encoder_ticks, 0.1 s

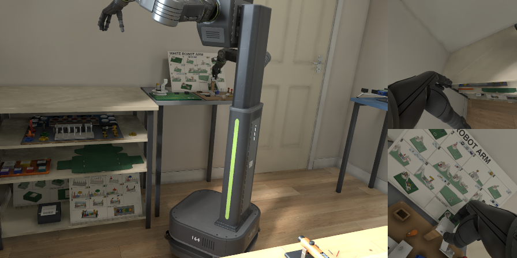R joints -28 33 33 109 24 -63 29, 337 -538 912, 1 -1 -100, 76 -65 1, 9, tips 13 25 104, 13 55 105, 5 37 53, -8 34 48, -18 34 43. L joints -60 74 79 131 80 -76 26, 380 401 1195, 0 0 -100, -100 0 0, 81, tips 13 10 103, 18 -89 104, 3 -90 105, -11 -90 102, -24 -88 86. Torso joints 846. Base. Camera -635 1472 1205, 46 -84 -29, -86 -50 6
1728,2425,2422,3290,2322,1333,2380,9,13,25,104,13,55,105,5,37,53,-8,34,48,-18,34,43,1370,2894,2950,3538,2960,1183,2347,81,13,10,103,18,-89,104,3,-90,105,-11,-90,102,-24,-88,86,846,0,0,2048

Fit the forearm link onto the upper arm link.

1737,2454,2441,3377,2337,1227,2414,0,14,41,99,15,38,100,5,38,53,-8,35,47,-18,35,43,1370,2894,2950,3537,2960,1183,2347,81,13,10,103,18,-89,104,3,-90,105,-11,-90,102,-24,-88,86,846,0,0,2048
